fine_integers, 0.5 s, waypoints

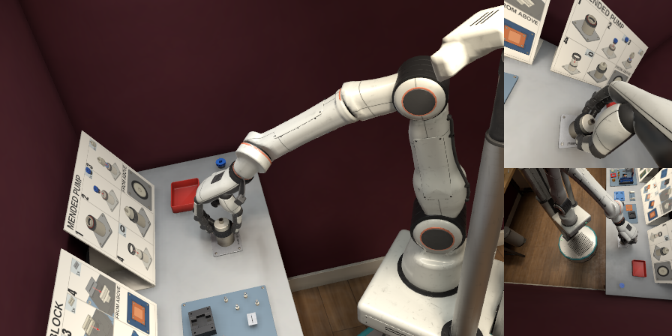R 591 169 65, 0 -1 -100, 96 27 0, 49, tips 21 30 176, 34 101 178, 8 102 178, -14 60 80, -31 60 73. Base. Camera -155 887 1069, 50 -60 -62, -82 -55 -14
59100,16852,6484,18883,24999,-180,4944,2137,3041,17632,3362,10053,17811,810,10177,17848,-1434,6012,7967,-3130,5962,7264,0,0,0

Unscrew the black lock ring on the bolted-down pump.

59006,16811,6491,14798,27628,-143,3468,2210,5971,16860,3175,8588,17484,798,8522,17287,-1463,6051,7922,-3076,5955,7265,0,-4,-1
